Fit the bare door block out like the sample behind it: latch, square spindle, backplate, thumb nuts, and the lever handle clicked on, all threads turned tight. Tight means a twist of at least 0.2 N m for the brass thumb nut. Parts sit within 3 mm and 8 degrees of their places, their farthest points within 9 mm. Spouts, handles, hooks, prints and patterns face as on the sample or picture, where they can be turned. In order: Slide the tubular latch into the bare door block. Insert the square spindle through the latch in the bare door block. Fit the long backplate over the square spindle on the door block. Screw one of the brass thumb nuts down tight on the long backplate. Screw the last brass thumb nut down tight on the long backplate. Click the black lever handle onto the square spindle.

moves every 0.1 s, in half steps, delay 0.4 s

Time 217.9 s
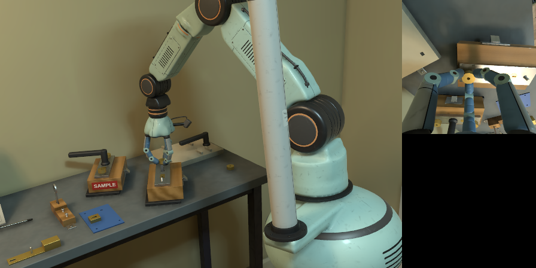C521 R457643580499600500451499413020t500481646i515508646m484509646e509522541

R502498501500614500500
R502498501500614500500
R502498501499614502500
R502498501500614500500
R503498499500612500500
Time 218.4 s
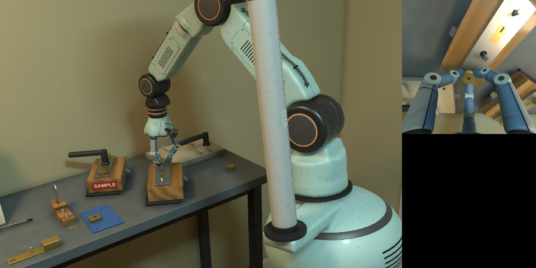C521 R457643580500600500400500500020t500481646i515509647m485510646e509522541

R503498499500614500500
R503498499500614500500
R503498499500614500500
R501498498499614502500
R501498498499614502500
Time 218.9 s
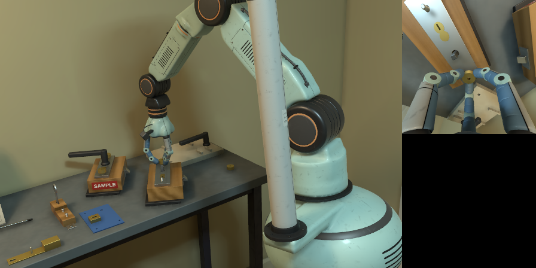C521 R457643581499600500451499587020t500481646i516509647m485510646e509522541

R501498498498614499500
R501498498498616499500
R501498498500616500500
R501498498500614500500
R501498498500614500500
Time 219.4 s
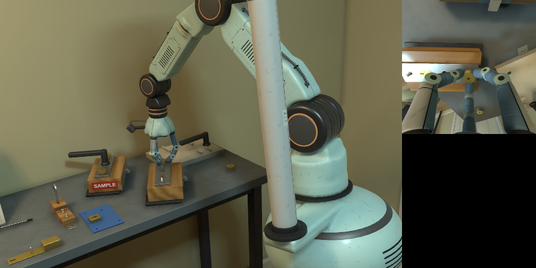C521 R457643581499600500552500585020t500481646i516509647m485510646e509522541

R500498500500614500500
R500498500500606500500
R500498500500568500500
hold
Rt500508497i487494494m511492495
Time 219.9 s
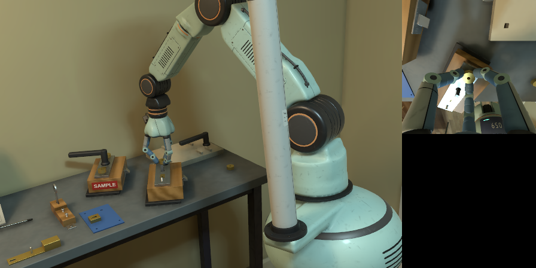C521 R457643581499600500600501496020t500481646i516508647m485509646e509522541

Rt500506497i489495495m509493495
hold
Ri490495495
hold
R498496499
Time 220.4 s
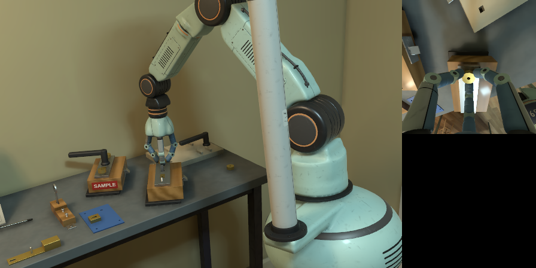C521 R457643581500600500590500457020t500481646i515509647m484509647e509522541

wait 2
R500494500500496500500t500505498i492496496m508495496
R500490500500484500500t500502499i497499499m503498499
R498490499500452500500t500499500i501501500m499501500
R500494500500420500500t500497500i503501500m497502500
R500498500500402500500t500496500
R500502500500392500500t500498500
R500502500500388500500i503502500m498501500
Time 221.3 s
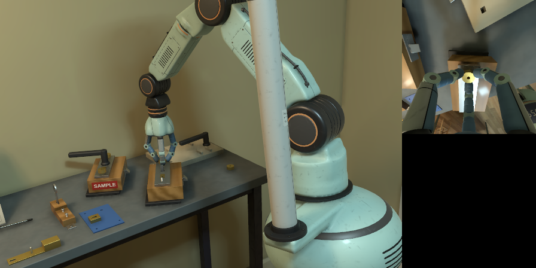C521 R457642580500600500591500460021t500480646i516509647m484509647e509522541

R500500500500388500500
R500500500500386500500t500500501m499501500
R500500500500388500500t500499501
R500500500500390500500
R500500500500388500500
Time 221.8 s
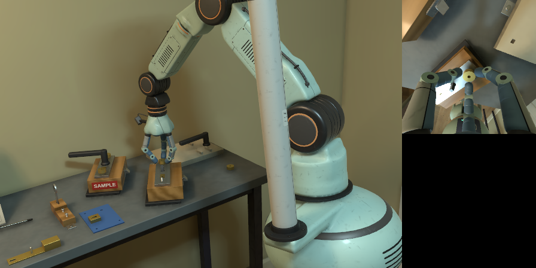C521 R457641580500600500592500539028t500477646i518510647m481511647e509521541

R500500500500388500500
R500500500500388500500
R500500500500388500500
R500500500500386500500
R500500500500388500500
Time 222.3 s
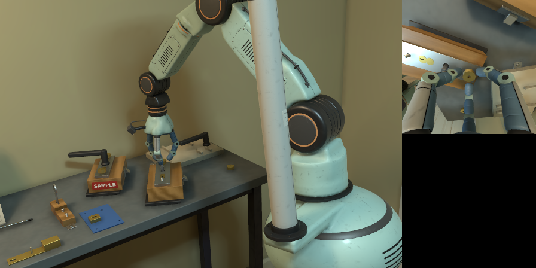C521 R457641580499600500502500600031t500477647i521512647m480512647e509521541

R500500500500388500500
R500500500500388500500
R500500500500388500500
R500500500502388501500
R500500500502388501500
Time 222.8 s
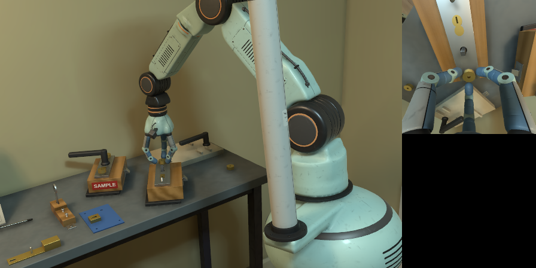C521 R457641580499600500415499552031t500477647i521512647m480512647e509521541

R500500500501388498500
R500500500501390498500
R500500500500388500500
R500500500500388500500
R500500500502388501500
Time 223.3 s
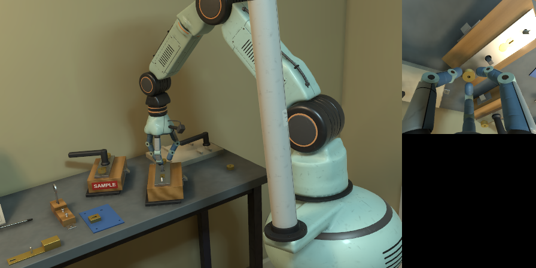C521 R457641580499600500413499451031t500477647i521512647m480512647e509521541

R500500500502388501500
R500502500500388500500
R500506500500396500500
R500506500500436500500
R500502500500476500500
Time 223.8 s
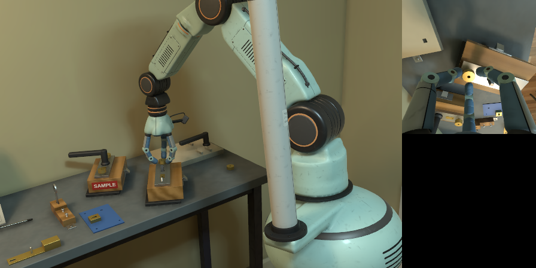C521 R457641580499600500497500400031t500477647i521512647m480512647e509521541

hold
hold
R500500500500506500500t500505500i495497500m505497500
R500500500500514500500
R500500500500538500500t500505500i495497500m505497500
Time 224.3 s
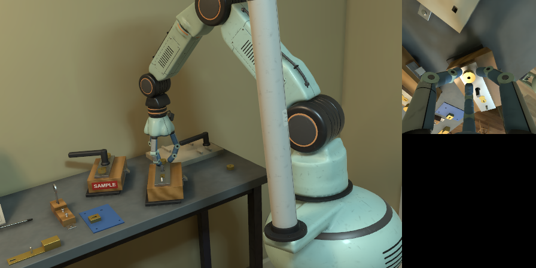C521 R457642580499600500563500423031t500477647i521512647m480512647e509522541

R500500500500568500500t500501500i494497500m505497500
R502500501500592500500t500504498i495498497m504497497
R502500501500604500500t500508496i490495494m509494494
R500500500500612500500t500512494i486493491m514491491
R500500500500616500500
